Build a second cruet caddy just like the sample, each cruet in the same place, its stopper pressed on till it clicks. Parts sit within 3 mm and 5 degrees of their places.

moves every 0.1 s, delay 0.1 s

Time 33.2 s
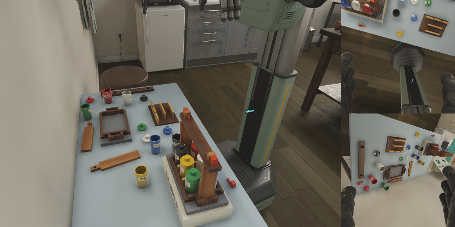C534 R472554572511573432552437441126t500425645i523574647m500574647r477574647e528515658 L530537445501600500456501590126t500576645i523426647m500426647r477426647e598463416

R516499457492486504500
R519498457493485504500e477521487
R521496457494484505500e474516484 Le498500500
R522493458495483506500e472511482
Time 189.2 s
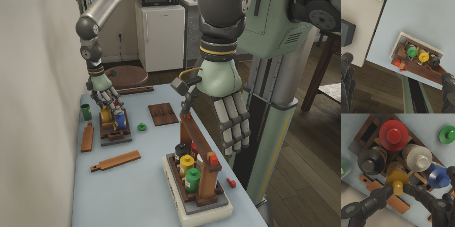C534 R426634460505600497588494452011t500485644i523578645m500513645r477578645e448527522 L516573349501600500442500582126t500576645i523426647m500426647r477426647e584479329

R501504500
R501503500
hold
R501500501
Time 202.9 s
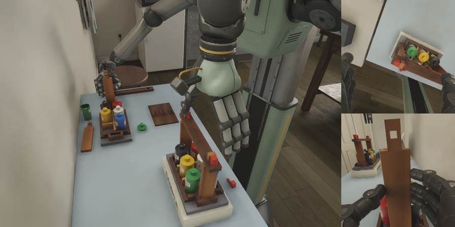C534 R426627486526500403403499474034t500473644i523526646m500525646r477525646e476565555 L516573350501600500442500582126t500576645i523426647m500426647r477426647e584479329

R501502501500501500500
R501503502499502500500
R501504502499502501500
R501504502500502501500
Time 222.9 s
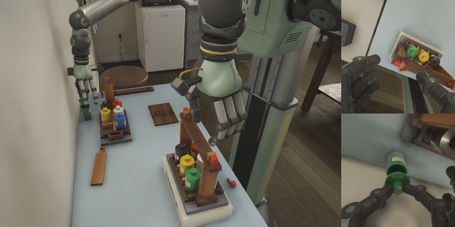C534 R398633480488598483567496426011t500485644i523578645m500513646r477578645e455534541 L516573350501600500442500582054t500537645i523465647m500465647r477465647e584479329

R501504500
R501505500
R501505500
R501504500
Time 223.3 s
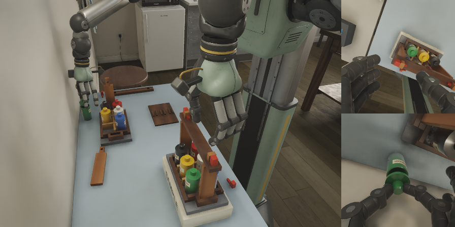C534 R398635480488598483567496426011t500485644i523578645m500513646r477578645e455535540 L516573350501600500442500582054t500537645i523465647m500465647r477465647e584479329

R502504500
R502505500
R501504500
R501504500
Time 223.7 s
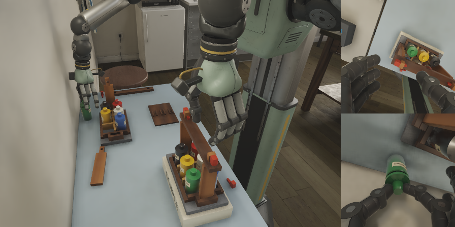C534 R398638480488598484567496426011t500485644i523578645m500513646r477578645e455536539 L516573350501600500442500582054t500537645i523465647m500465647r477465647e584479329

R501504500
R501505500
R502505500
R502504501
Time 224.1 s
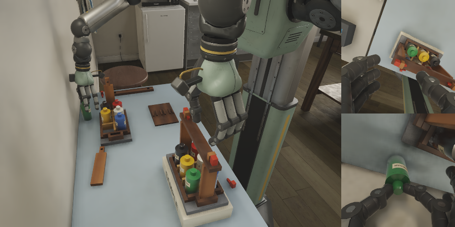C534 R398639480488598483567496426011t500485644i523578645m500514646r477578645e455537539 L516573350501600500442500582054t500537645i523465647m500465647r477465647e584479329

R502504501
hold
hold
R502502501
R502495501
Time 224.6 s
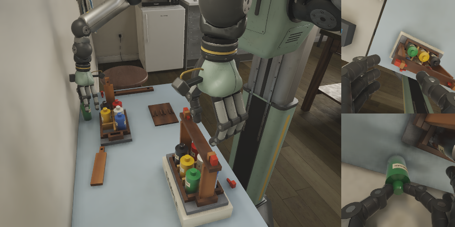C534 R398639480487598484567496426011t500485644i523578645m500514646r477578645e455537539 L516573349501600500442500582054t500537645i523465647m500465647r477465647e584479329

R501484500
R501466497
R504453492500499500500
R508450478
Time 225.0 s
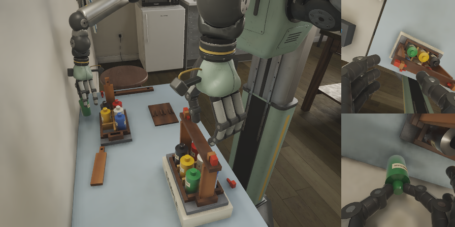C534 R399625477488598483567496426011t500485644i523578645m500514646r477578645e455533541 L516573350501600500442501582054t500537645i523465647m500465647r477465647e584479329

R513453463501498500500
R520463451501498500500e489486475
R528475447500498500500e489490473
R541480454500497500500
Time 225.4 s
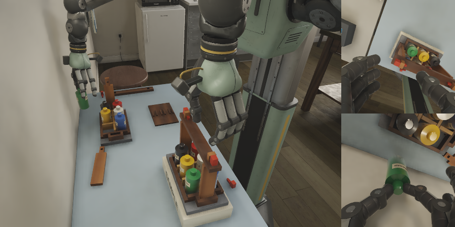C534 R407612459488598483569496428011t500485644i523578645m500514646r477578645e451527533 L516573349501600500442501581054t500537645i523465647m500465647r477465647e584479329

R551483467e495492487
R551497479500498500500e497492492
R544516487
R528530493500499500500
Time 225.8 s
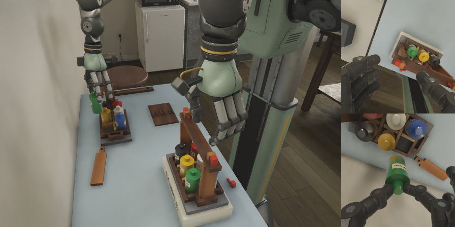C534 R427611448488598484571497430011t500485644i523578645m500514646r477578645e450526530 L516573350501600500442500582054t500537645i523465647m500465647r477465647e584479329

R512535496
R504529499500499499500
R502518501
R502506501
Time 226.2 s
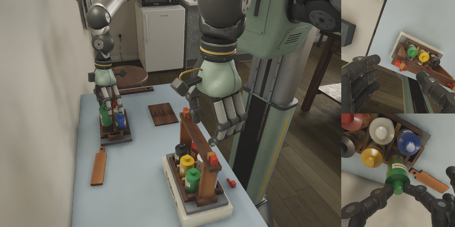C534 R430624447489598484572497431011t500485644i523578645m500514646r477578645e450532528 L516573349501600500442500582054t500537645i523465647m500465647r477465647e584479329

hold
hold
R500499500
hold
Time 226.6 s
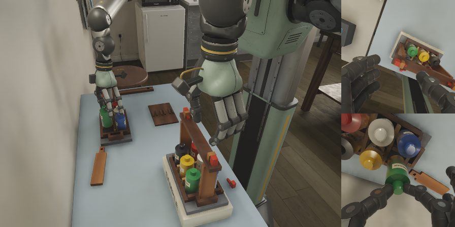C534 R430624447489598483572497431011t500485644i523578645m500514646r477578645e450532528 L516573349500600500442500582054t500537645i523465647m500465647r477465647e584479329

hold
hold
hold
R502499501
R502501501
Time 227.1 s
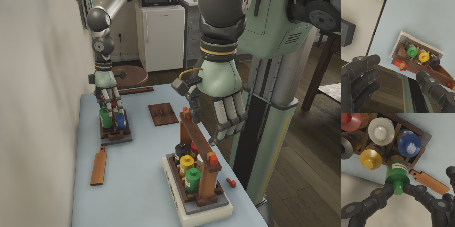C534 R430624447489598483572497431011t500485644i523578645m500514646r477578645e450532528 L516573349501600500442500582054t500537645i523465647m500465647r477465647e584479329

R501504501
R501505501
R502505501
R502504501
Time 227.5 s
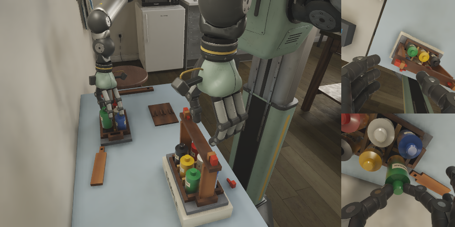C534 R430626447489598483572497431011t500485644i523578645m500514646r477578645e450533528 L516573349501600500442500582054t500537645i523465647m500465647r477465647e584479329

R501504501
R501505501
R501505500
R501504500
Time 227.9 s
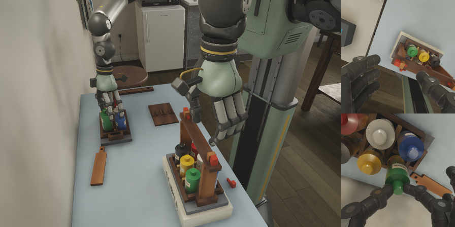C534 R430629448489598484572497431011t500485644i523578645m500514646r477578645e450534528 L516573349501600500442500582054t500537645i523465647m500465647r477465647e584479329

R501504500
R501505501
R501505501
R501504501
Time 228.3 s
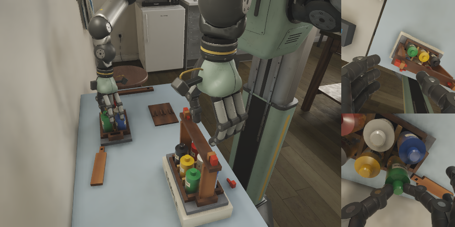C534 R430631448489598484572497431011t500485644i523578645m500514646r477578645e450536527 L516573349501600500442500582054t500537645i523465647m500465647r477465647e584479329

R501504500
R501504500
R502505500
R502505500
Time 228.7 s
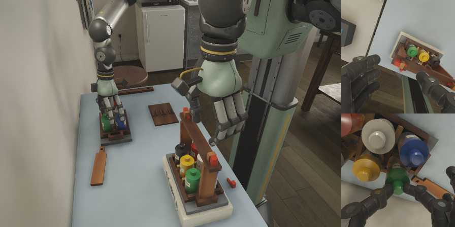C534 R430634447489598484572497431011t500485644i523578645m500514646r477578645e451537527 L516573349501600500442500582054t500537645i523465647m500465647r477465647e584479329

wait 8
Rt500513495m500480491
Rt500502499m500496499
Rt500499500m500501500
hold
R500499501t500499500
